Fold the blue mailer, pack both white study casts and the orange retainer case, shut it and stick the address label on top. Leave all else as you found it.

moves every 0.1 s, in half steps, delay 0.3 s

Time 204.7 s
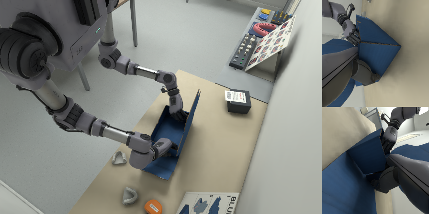C552 R515730355555583496536481591000t515540622i521550624m505552625r489554622l469559609e412665363 L534730408562576480532498595003t514463624i521446624m505445624r488444620l470444609e439666453

Rl499498499
Rl499499500
R498510494496500501500l499499500 L496502499
R497510490494498502500l499499500 L491502497
R496510489492498502500l499498500 L487502494497500497500
R495508485490496503500l499498500 L485502492
R494508487490496503500l499498500 L483502493495500497500l500501500
R496506487488496502500l498498500 L483502493
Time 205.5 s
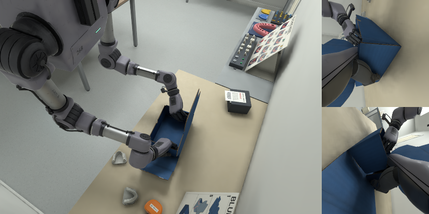C552 R515730355556583495535483592000t515540622i521550624m505552625r489554622l469559609e412665363 L534730407563575481532498595003t514464624i521446624m505445624r488444620l470444609e438666453

R496506487490496501500l498498500 L483502493
R496506487490496501500 L483502493494502496500
R496506489491498497500l500498500 L486502494
R498508494491500490500
R497510499491502486500
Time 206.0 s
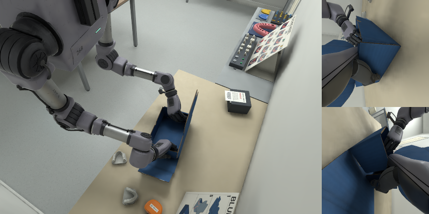C552 R514730353555583490531491595000t515539623i521550624m505552625r489554622l470557609e413665363 L531730406563575481530499595003t514464624i521446623m505445624r488444620l470444609e435666450

R497512499493502483500l500498499
R499512498492502482500
R499514496492502482500
R501514497493502485500
R504516499t506537478i498480489m500489494r501494497l499500500
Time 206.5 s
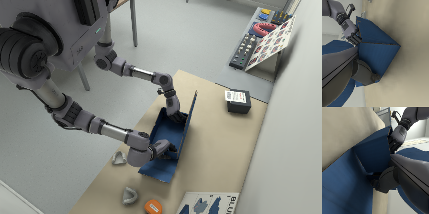C552 R514730352562577485530495595000t515539623i521550624m505552625r489553622l470555609e410665365 L530730405563575482529499596003t514464624i521447623m505445624r488445620l470445609e434666450

R504516501
hold
hold
hold
hold
